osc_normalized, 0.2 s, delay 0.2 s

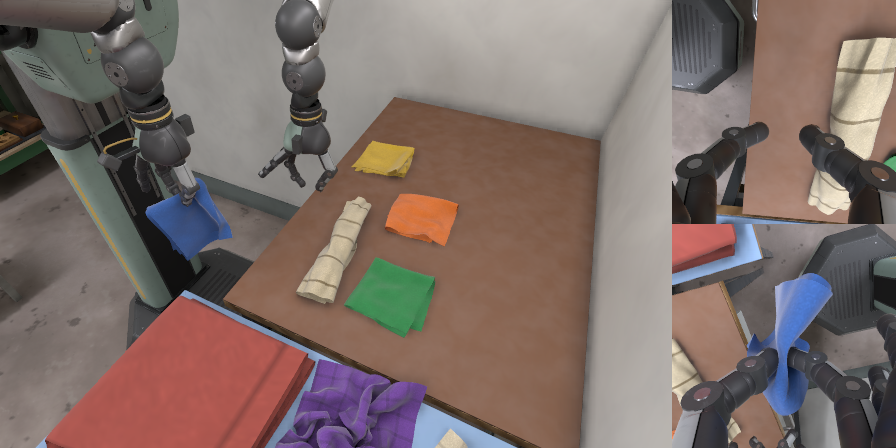R 342 -158 977, 0 -1 -100, -99 17 0, 1, tips 0 -12 145, 23 77 145, 0 7 147, -23 78 145. L 475 59 898, 1 -4 -100, 100 10 1, 24, tips 0 22 145, 23 -103 129, 0 -20 147, -23 -103 129. Base. Camera 844 -506 1429, -34 63 -70, 89 46 -2

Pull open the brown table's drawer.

[0.000, 0.000, 0.000, 0.000, 0.000, 0.000, 1.00, 0.000, 0.000, 0.000, 0.000, 0.000, 0.000, 0.000, 0.000, 0.000, 0.000, 0.000, 0.000, 0.000, 0.000, 0.000, 0.000, 0.000, 0.000, 0.52, 0.000, 0.039, 0.012, 0.000, 0.020, 0.010, 0.000, -0.038, 0.006, 0.000, 0.016, 0.006, 0.000, 0.000, 0.000]
